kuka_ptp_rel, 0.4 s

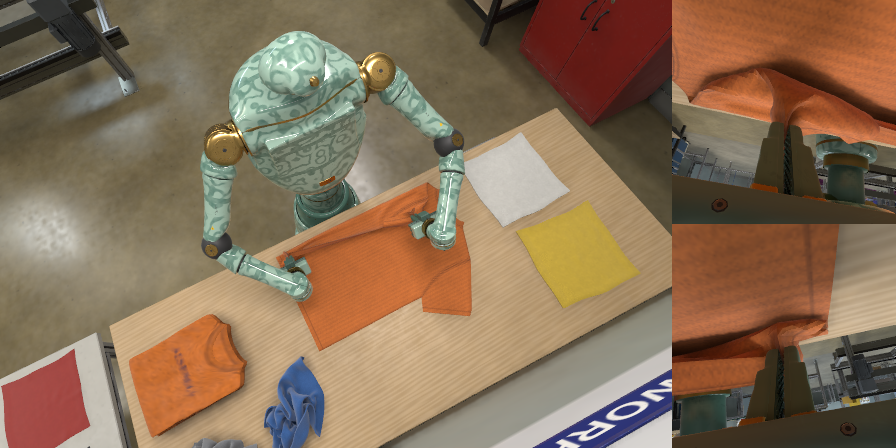R joints 41 37 -67 82 133 -136 94, 280 -242 846, -71 1 -70, -1 -100 0, 3. L joints 56 31 -74 70 139 -138 90, 367 231 888, -66 1 -75, -1 -100 0, 4. Torso joints 418. Base. Camera 751 -148 2189, -36 8 -93, 45 89 -9

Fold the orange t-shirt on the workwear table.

R: PTP_REL {A1 2.36, A2 -3.78, A3 -2.35, A4 -9.13, A5 4.01, A6 -3.07, A7 -1.75}
R: GRIP(1.0)
L: PTP_REL {A1 0.07, A2 -7.73, A3 0.95, A4 -16.30, A5 -2.86, A6 -1.72, A7 -7.71}
L: GRIP(0.0)
